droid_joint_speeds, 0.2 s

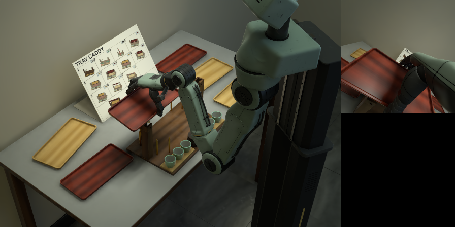R joints 63 11 144 4 -104 -1, 321 -400 264, 13 -19 -97, 50 -84 23, 115, tips 18 -24 141, 28 135 145, 5 133 146, -15 134 142. Torso joints 645. Base. Camera 760 1074 1524, -26 -71 -65, -94 35 0

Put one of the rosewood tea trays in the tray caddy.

[0.81, -0.06, -0.17, 0.61, 0.05, -0.53, 0.00, 0.000, 0.000, 0.000, 0.000, 0.000, 0.000, 0.000, 0.000, 0.000, 0.000, 0.000, 0.000, 0.000, 0.000, 0.000, 0.00]
